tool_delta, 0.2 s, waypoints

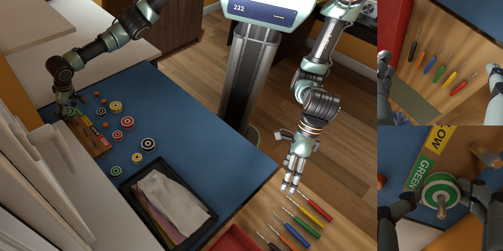R -452 803 711, -17 98 4, -21 0 -98, 45, tips 0 -32 146, 12 30 147, -12 31 147. L 338 672 376, -15 92 -38, 33 40 85, 126, tips 0 75 145, 12 -74 147, -12 -74 147. Base. Camera 837, 4 77 63, 100 -5 0

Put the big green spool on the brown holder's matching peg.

R500500500500500500503t500498500i500503500m500503500 L500500500500500500500t500500500i500501499m500501500 B500500500
